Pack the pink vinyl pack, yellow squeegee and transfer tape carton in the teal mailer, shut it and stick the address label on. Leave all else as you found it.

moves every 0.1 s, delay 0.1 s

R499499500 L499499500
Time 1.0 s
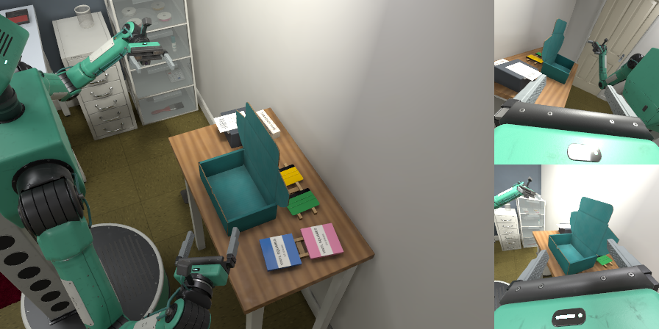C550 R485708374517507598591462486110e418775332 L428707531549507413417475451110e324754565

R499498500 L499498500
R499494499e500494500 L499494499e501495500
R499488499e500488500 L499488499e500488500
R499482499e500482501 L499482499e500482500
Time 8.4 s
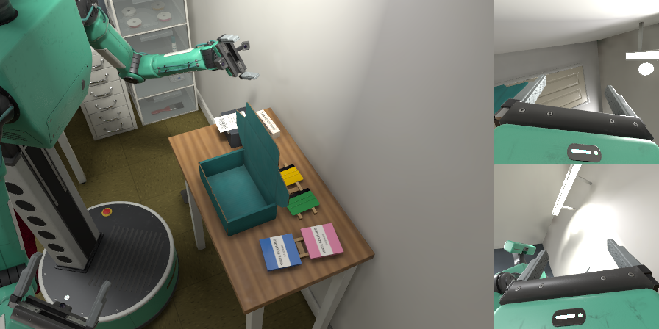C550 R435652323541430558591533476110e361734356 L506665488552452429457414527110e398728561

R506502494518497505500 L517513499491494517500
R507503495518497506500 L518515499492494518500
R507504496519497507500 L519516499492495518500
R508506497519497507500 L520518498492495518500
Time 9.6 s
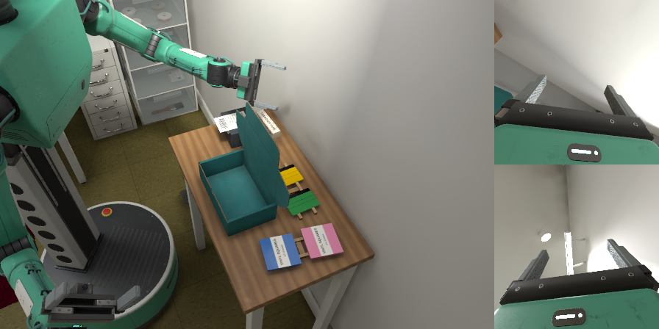C550 R447662319563422499576561525110e348739379 L532691482588494452522416550110e422709576

R511518503516498510500 L513526491500499520500
R511519504516498511500 L511526491500499520500
R511521505516499512500 L510526491500500521500
R511522506516499512500 L508526489501500521500
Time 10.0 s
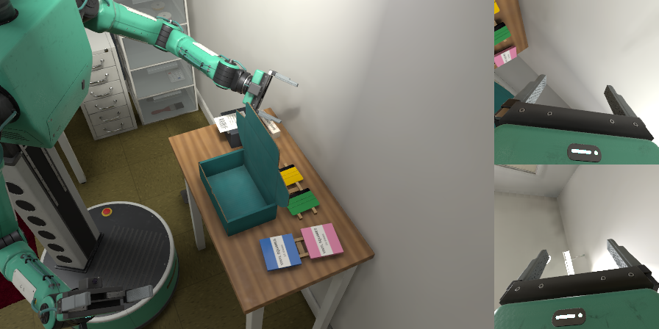C550 R451669320573433485566563540110e342738380 L537701479587516453542425551110e431702577

R512523507515499513500 L507526490501500520500
R511524509515498513500 L505526489501500520500
R510525510515498513500 L503527489501501521500
R510526511514498514500 L501527488501501521500
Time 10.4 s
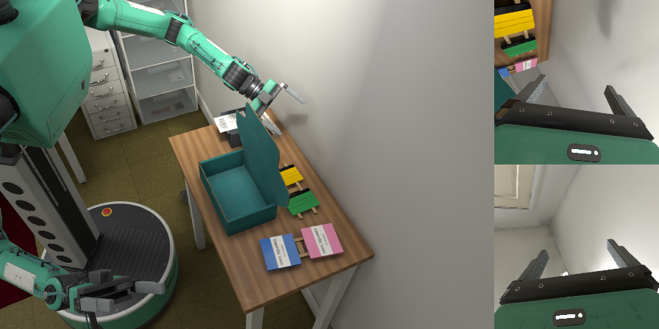C550 R456679323584452474554564555110e331734377 L541713475578541454562440551110e441695574

R511527512513498515500 L500528488500501520500e521487487
R510528513513497515500 L498529487500502520500
R509528514513497515500 L496530488500502520500
R507529515512497516500e490480456 L494531487500502520500
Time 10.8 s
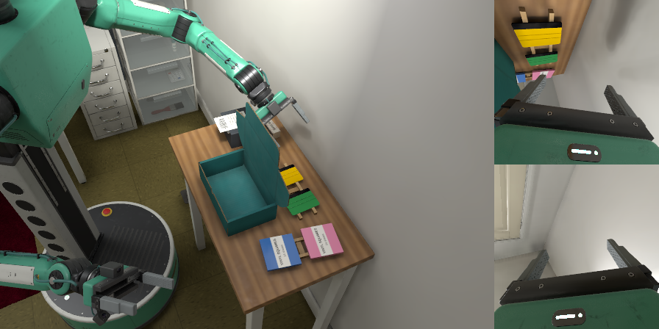C550 R461692329593479469537560571110e322727361 L541727469559565452579463549110e452689568

R506529516511497516500e495479454 L493531487500503520500
R505528517511496516500e500479456 L491532486499503520500
R505527518511496516500e505480459 L490532487499503519500
R503526519511496517500e508480461 L491526490499502515500
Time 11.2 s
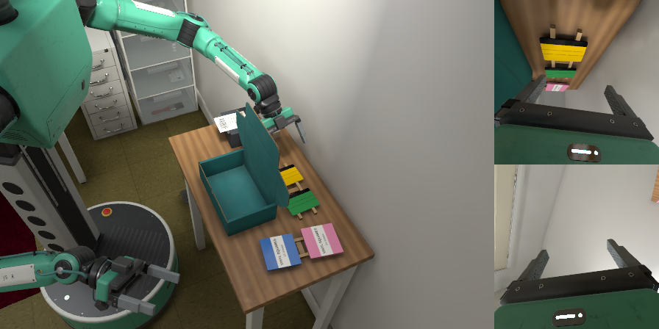C550 R464703335596503472522555581110e320720348 L539739464540577450587485546110e456689561

R501525519510495517500e511480462 L493517493499502510500
R499524520510495517500e514480464 L495508497499501505500
R498522520510495516500e516480466
R497520521510495516500
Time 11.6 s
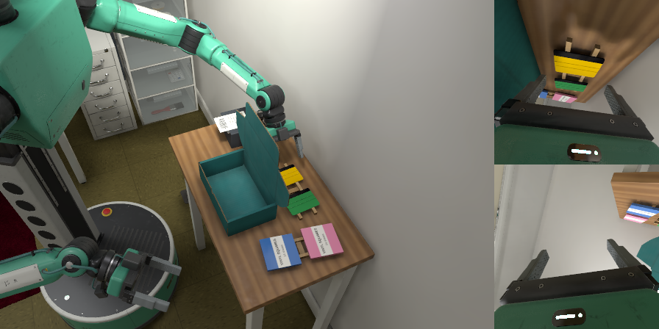C550 R465714343593530481504545589110e324712333 L536747461525582448590500544110e458691556

R495518521510495517500
R493516521510495517500
R492514521510495517500
R490512521510496516500
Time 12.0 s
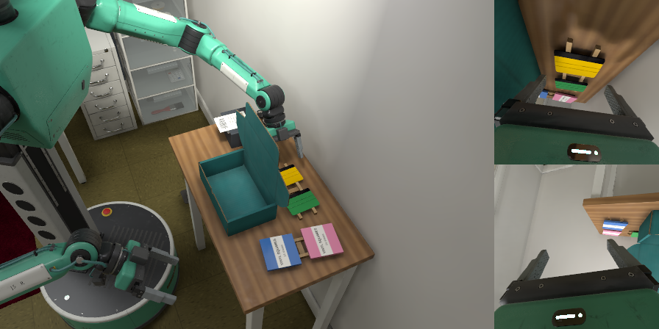C550 R463723352583556495487528595110e333703319 L537747461525582448590500544110e458691556

R489510521510496516500
R487507522511495516500
R487504520510496515500
R491502512506497510500
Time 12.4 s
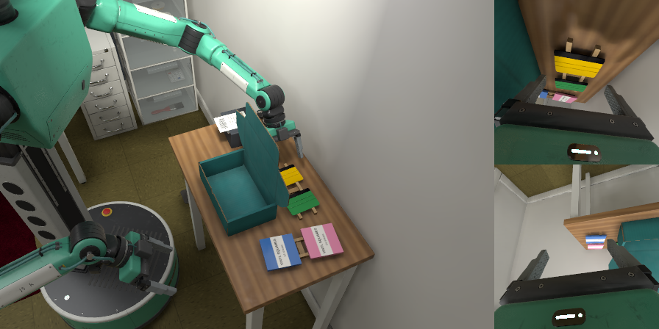C550 R459727361567573510476509597110e340698313 L537747461525582448590500544110e458691556

hold
R499500501501500500500
hold
R499499501500500500500
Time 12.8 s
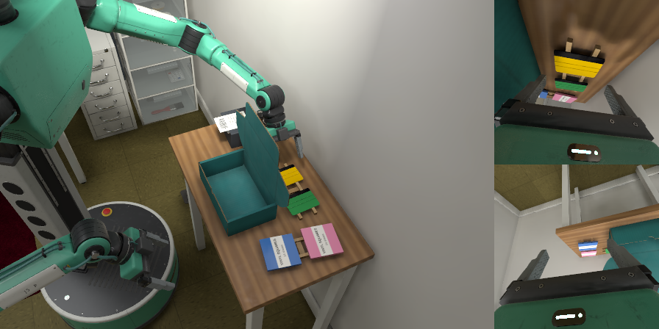C550 R457728363563576514474504597110e341698312 L536747461525582448590500544110e458691556

hold
hold
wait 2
L499498500
R498498501
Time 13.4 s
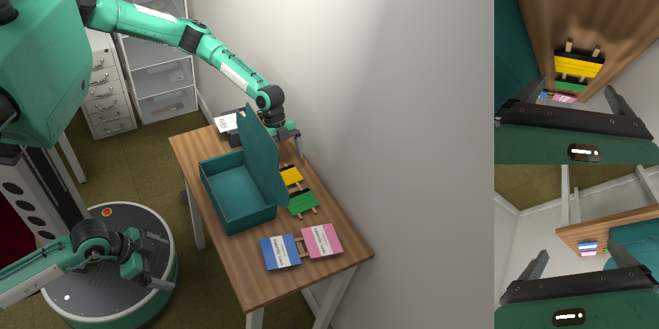C550 R457728363563577514474504596110e341697312 L536747461525582448590500544110e458691556

hold
L498499501
hold
L499499501
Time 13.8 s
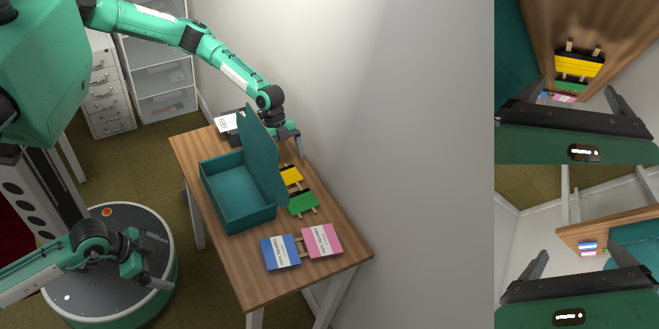C550 R457727363563577514474504596110e341697312 L536747461525582448590500544110e458691556

R498500502501500501500
R495500506503499504500
R494500506503499504500
R497499504
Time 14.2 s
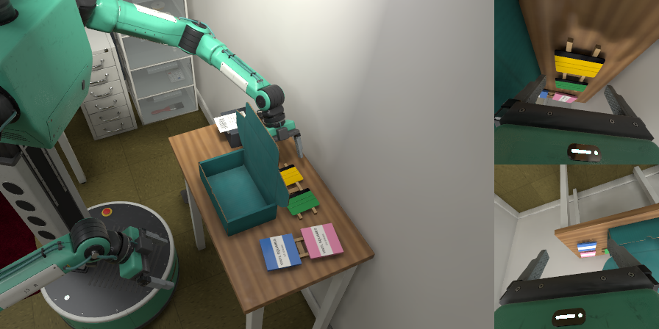C550 R456728364561578515473502596110e342697311 L536747461525582448590500544110e458691556

hold
hold
hold
L500505498
L501512495
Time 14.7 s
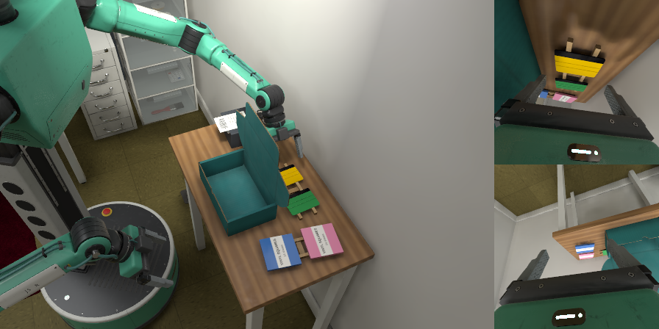C550 R456728365559579517473500596110e342697311 L536747461525582448590500544110e458691555

L501521492500501500500
L502525492
L502524493
L502519495
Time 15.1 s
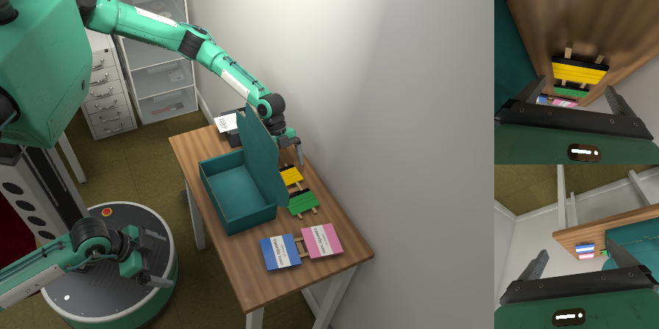C550 R456728365559579517473500596110e342697311 L538756457525582448590500543110e458696550

L501511497
L500505499
L499501500
hold
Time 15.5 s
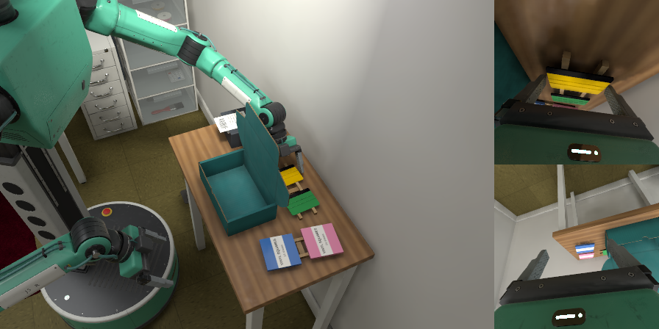C550 R456728365559579517473500596110e342697311 L538761456525582448590500543110e458697547

hold
hold
L499499501500500500489
hold
hold
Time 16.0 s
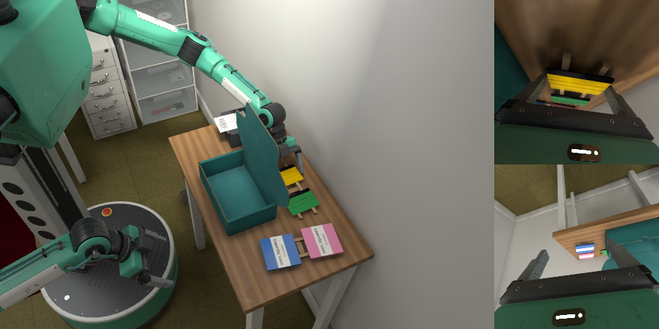C550 R456728365559579517473500596110e342697311 L538761456525582448590500543104e458697547

hold
L499497500
L499494500
L499486504500498501500
L498475509499496502500
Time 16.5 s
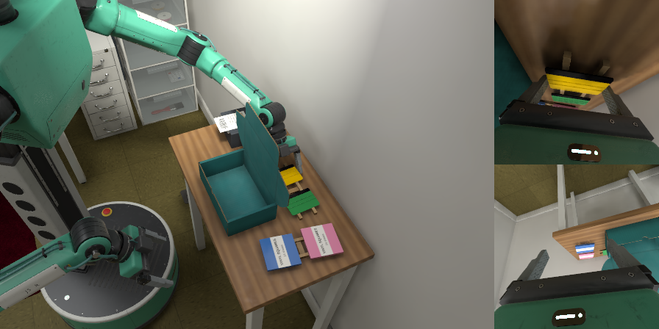C550 R456728365559579517473500596110e342697311 L538760456525582448590500543101e458697548

L497465517498491503500
L494461526498486505500
L492461531497483506500e494483532
L491462532497482507500
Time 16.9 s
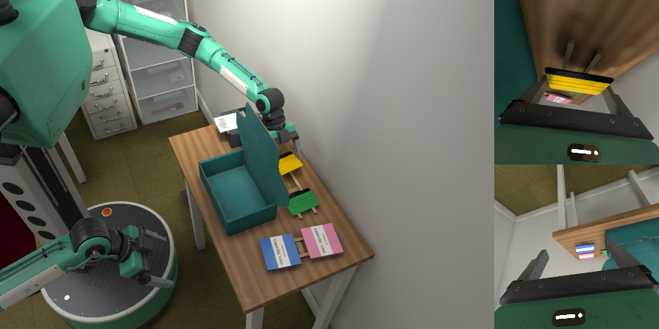C550 R456728365559579517473500596110e342697311 L537748462527582450584505554101e457693556

L489464531497482507500
L487465530497482506500
L484465529497482506500
L482466528497482506500
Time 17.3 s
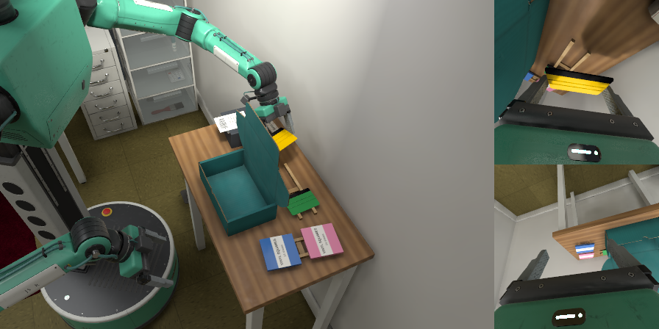C550 R456728365559579517473500596110e342697311 L532731477533583455563516576101e451684573

L479466527498482506500
L475467525498482506500
L471468522498482506500
L468469520499482506500
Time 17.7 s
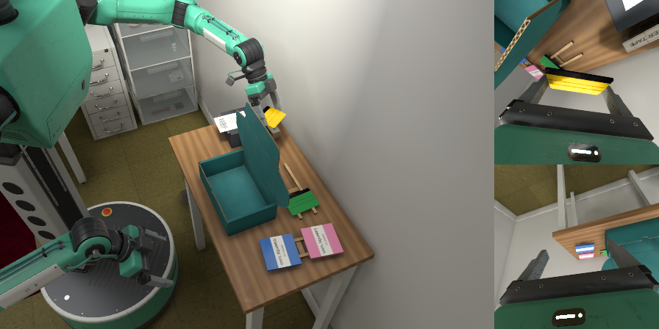C550 R456728365559579517473500596110e342697311 L524718487536584460543523588101e446680581

L464471515500482506500
L459473509500481506500
L455478500500482506500e498491506
L452484490501483506500
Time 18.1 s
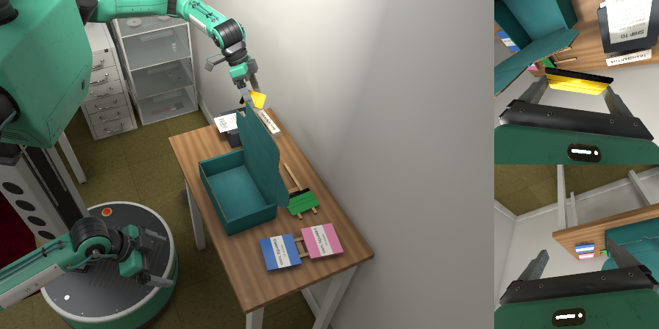C550 R456728365559579517473500596110e342697311 L507705493539588471512526596101e440674589

L452493479501485507500
L455502468501488506500
L462510461502490505500
L470517456503491503500
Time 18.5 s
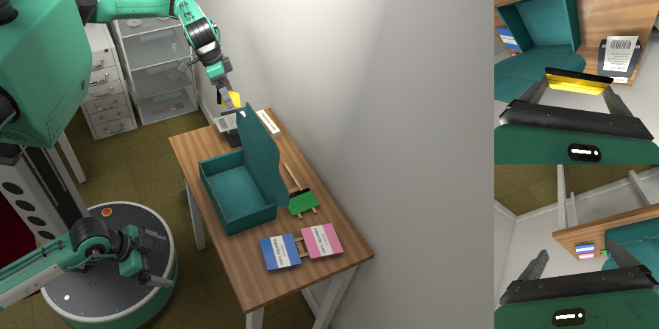C550 R456728365559579517473500596110e342697311 L490703486536591479492525596101e445677584

L480522455504492501500
L490527455505493500500
L501531458506493497500e519521446
L513533462507492495500e516516449
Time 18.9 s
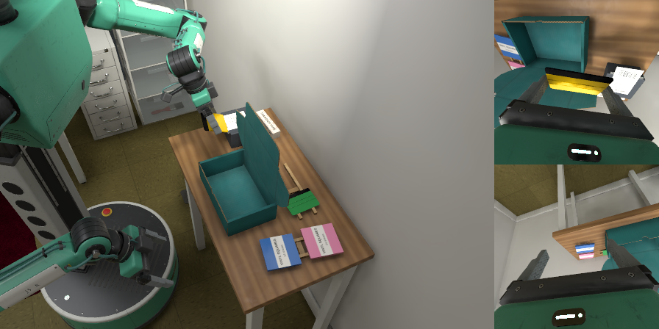C550 R456728365559579517473500596110e342697311 L481712467536593489479520596101e456689562

L522533467508492493500
L527534470509492492500
L529533472510492492500
L529532473510492492500
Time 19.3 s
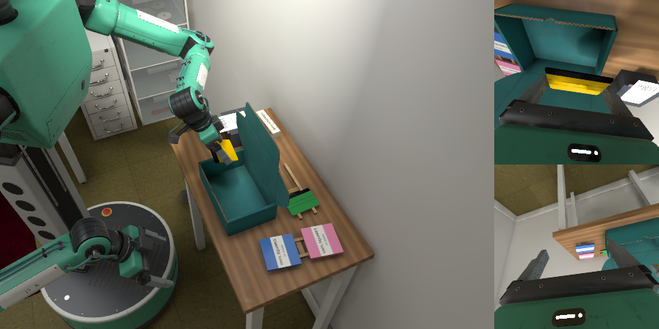C550 R456728365559579517473500596110e342697311 L490727452545589505469510595101e461695541

L525527477509493493500
L517519483508495495500e505500466
L509510491505497497500
L504503497
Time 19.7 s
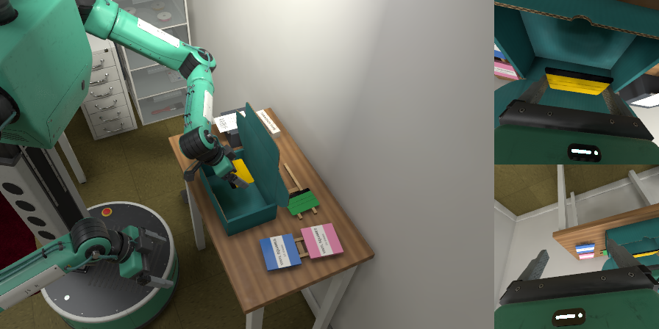C550 R456728365559579517473500596110e342697311 L500738442551583522460501592101e464697523

hold
hold
hold
hold
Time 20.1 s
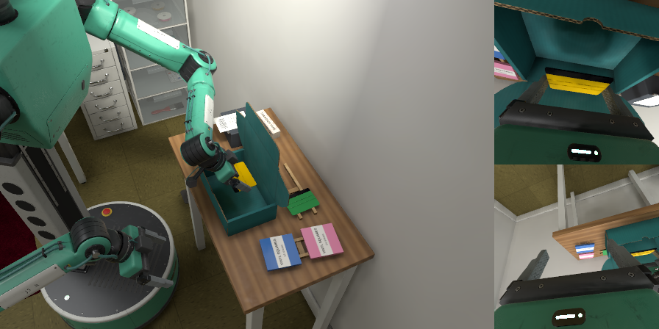C550 R456728365559579517473500596110e342697311 L501739441552582524459500591101e464697521

L500507501
L502516501
L502528501
L501537501
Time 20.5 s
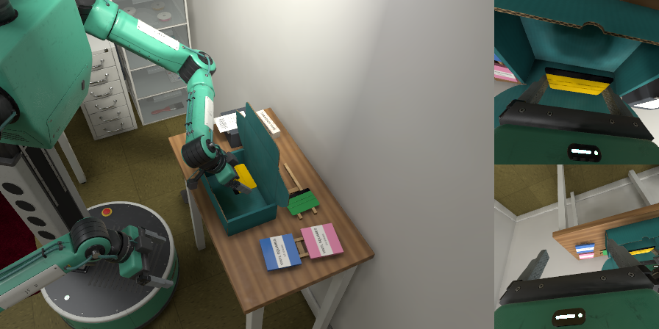C550 R456728365559579517473500596110e342697311 L501743441552582524459500591101e463698520

L499538501e492511498
L499531501e494507497
L499522501
L498515501
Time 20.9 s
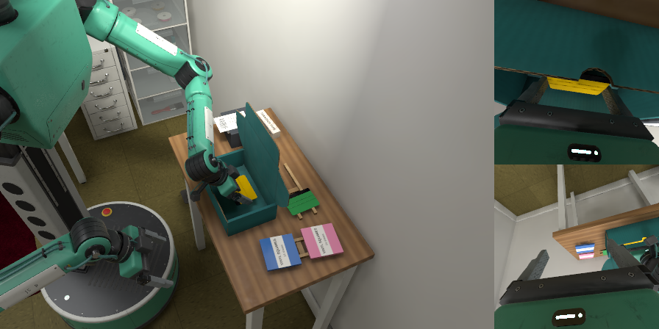C550 R456728365559579517473500596110e342697311 L502758441552582524459500591101e460703519

L499508500
L499504500500500500509
L500502501
hold
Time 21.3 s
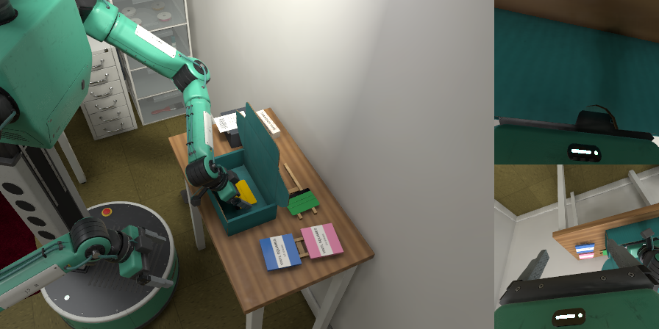C550 R456728365559579517473500596110e342697311 L502762440552582524459500591106e459704519

hold
L499500501
L499492502
L499482502500500500500
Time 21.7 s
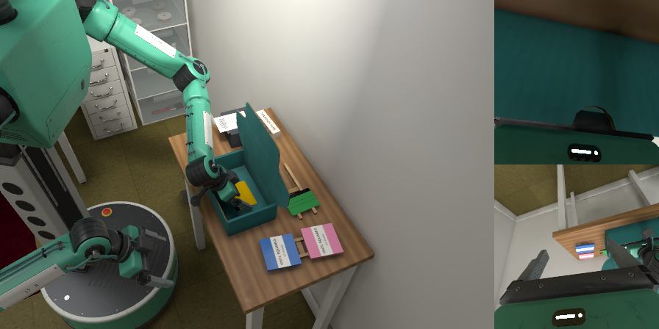C550 R456728365559579517473500596110e342697311 L502762440552582523459500591110e459705519

L499466503499501500500e509489506
L496454505498502500500e512485511
L490451512496503501500e510485523
L484455521494505502460e504488535
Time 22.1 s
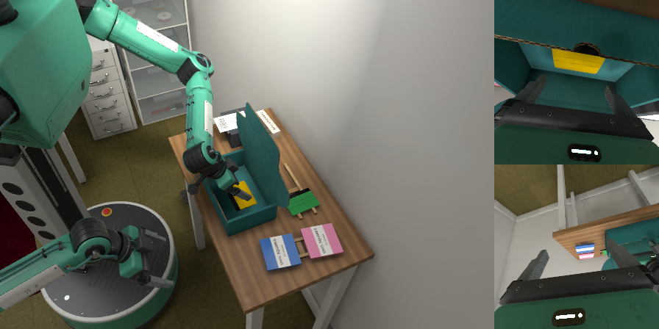C550 R456728365559579517473500596110e342697311 L501747442553582521461502592110e462701522

L479462530493508503460e499488546
L476469536494510504460
L475478542496511504469
L475486545499512503500
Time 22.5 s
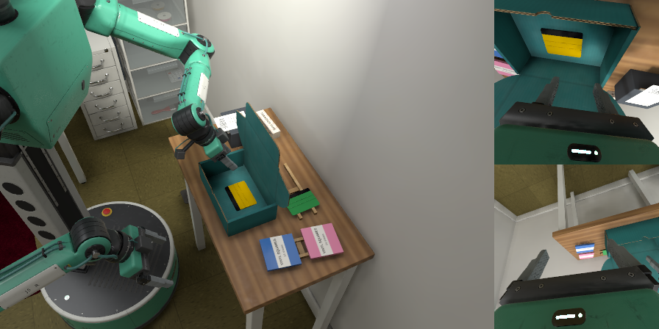C550 R456728365559579517473500596110e342697311 L491731456550586505474509596051e460694546

L474493548502512502500
L474498549504512501500e480482554
L474502548505512500500e478480552
L475504544505512500500e476481547
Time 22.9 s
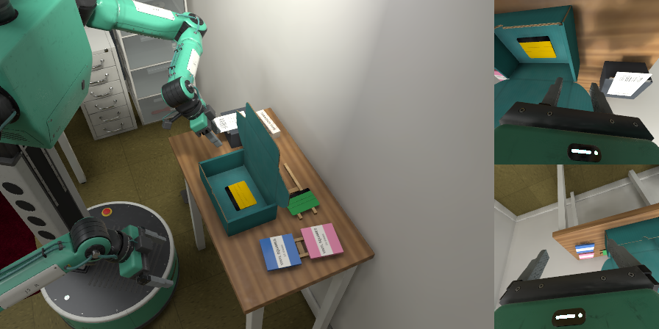C550 R456728365559579517473500596110e342697311 L480730476549587500492505600051e452687569

L479503534504509500500e479486534
L485502523503506500500e485490522
L493500511e493495509
L498500503501501500500e499498502
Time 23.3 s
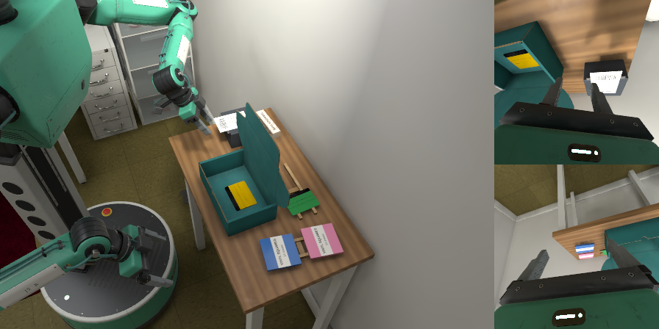C550 R456728365559579517473500596110e342697311 L474731487550587499502501600051e445683579

L499500500
hold
hold
hold
B500497503
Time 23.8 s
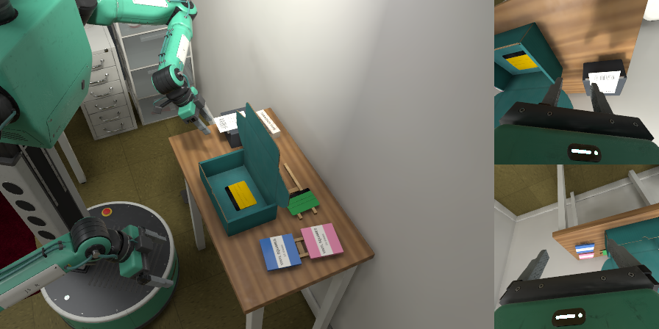C550 R456728365559579517473500596110e342697311 L474731487549587499502500600051e445683580

B502489513
B504477528
B507464543
B509454555
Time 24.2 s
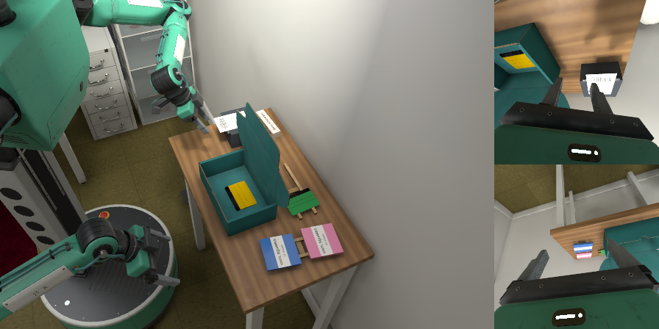C550 R461727366558579520468501595110e348697306 L472731488549587501497500600051e440683579

B511446564
B512441571
B513438575
B514438575
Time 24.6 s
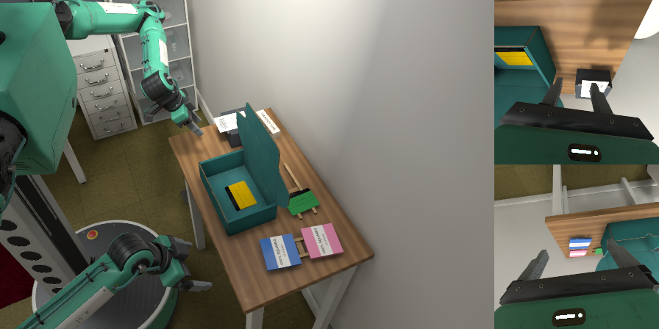C550 R478728363554579531450500587110e377697286 L465731485548587511478500597051e418683570

B513440571
B512446565
B510454556
B507463545
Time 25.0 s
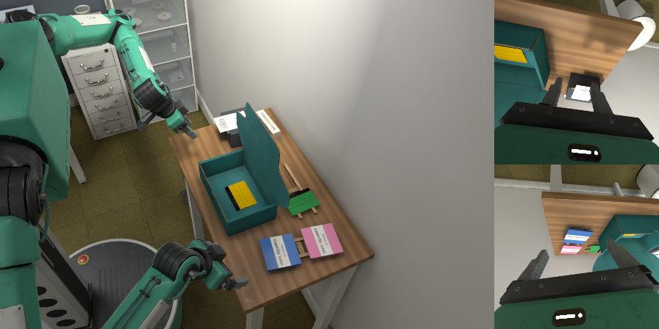C550 R497728364546579541434500575110e414697268 L460731481545587521459500591051e395683555

B504475531
B502488515
hold
hold
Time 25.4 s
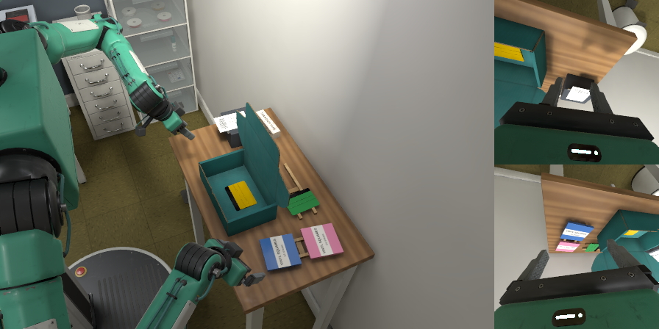C550 R503728367543579544428500570110e432697263 L458731480543587524452500588051e385683547

hold
hold
hold
hold
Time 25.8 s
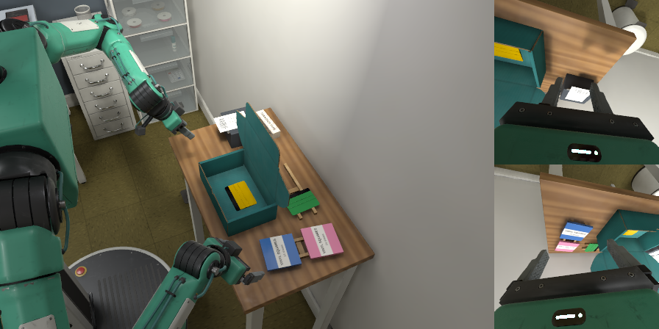C550 R503728367543579544428500570110e432697263 L458731481543587524452500588051e386683547

hold
hold
R507502503500502501500 L503498503500503501500
R518506506499505504500 L509495506500506503500
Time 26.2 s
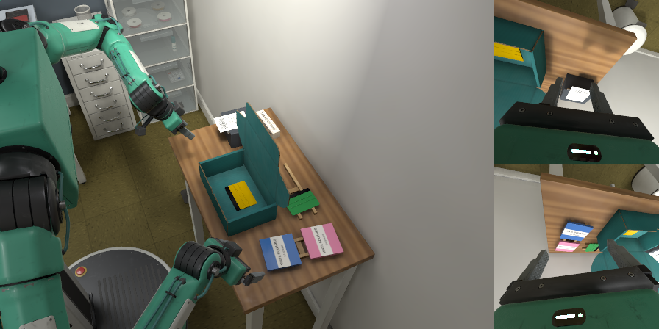C550 R503728367543579544428500570110e432697263 L458731481543587524452500588051e386683547

R532512511498509507500 L518492511500511505500
R543515516497512509500 L524490515500515506500
R549516520497513510500 L527489517500517506500
R549515520497513510500 L528489517499517506500
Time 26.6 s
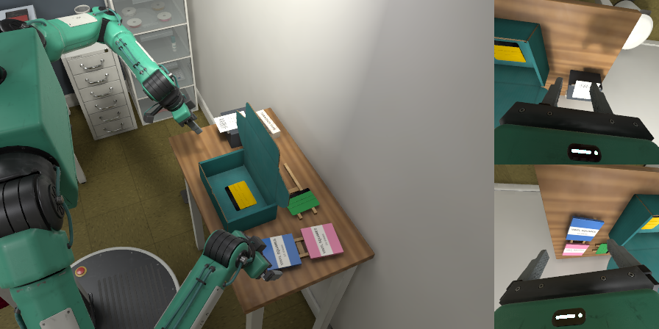C550 R518733373540584536439495579110e442706275 L466728486540590517468497595051e387677550

R548514520496513509500 L528490518499518506500
R548513520495513509500 L528491518500518505500e508483504
R547513523495513509500 L528492518500519505500
R546514525495514509500 L528493517500519505500
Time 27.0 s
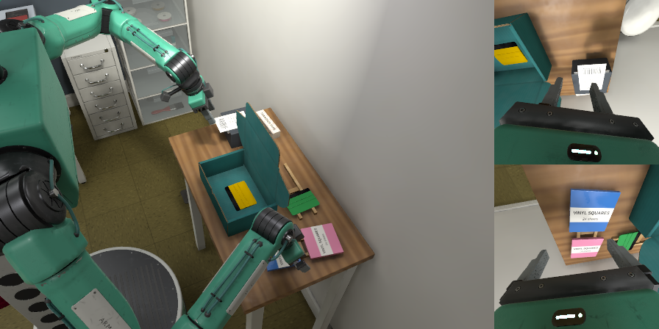C550 R542741384531592522458493590110e464714304 L480724494535594505498496600051e390668552

R542514529493514508500 L528495517500519504500
R537512531493513506500 L528496516501519503500
R526508528494510504500 L529497515501518503500
R515505520496507503500 L528499514500518503500
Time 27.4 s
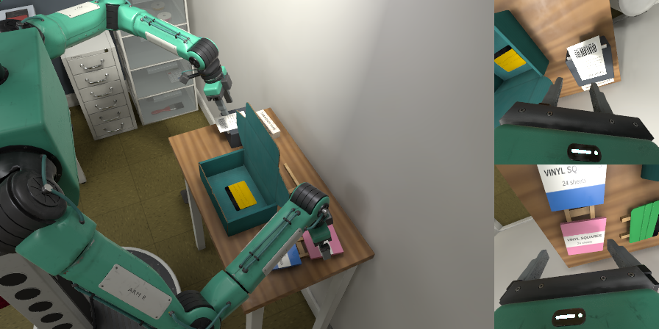C550 R557745395525596509473498596110e476712323 L491723501530595497522496597051e394666552

R506503509498504501500 L528500514500519502500
L528501513501519502500
L528502511501519501500e526498489
R499499499 L529505511500519501500
